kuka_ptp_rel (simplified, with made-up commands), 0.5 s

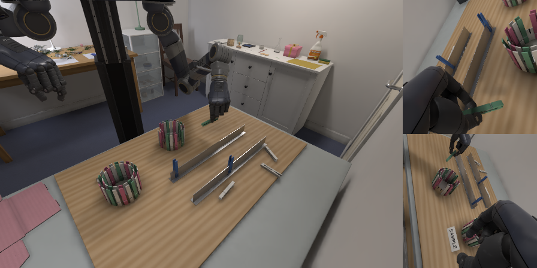R joints 68 93 -73 110 115 -71 -26, 404 -169 250, 0 0 -100, 36 93 0, 14, tips 15 26 124, 15 68 125, 7 44 74, -10 41 66, -21 39 59. L joints 74 25 -51 113 47 -94 -30, 427 293 88, 3 -1 -100, -89 45 -3, 0, tips 17 -36 125, 16 -56 126, 7 -44 67, -10 -41 60, -22 -41 54. Torso joints 603. Base. Camera 942 -14 473, -70 36 -61, 42 90 4

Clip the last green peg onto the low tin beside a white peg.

R: GRIP(14.7)
L: PTP_REL {A1 4.17, A2 -11.65, A3 -11.80, A4 10.38, A5 -25.61, A6 7.71, A7 -7.53}
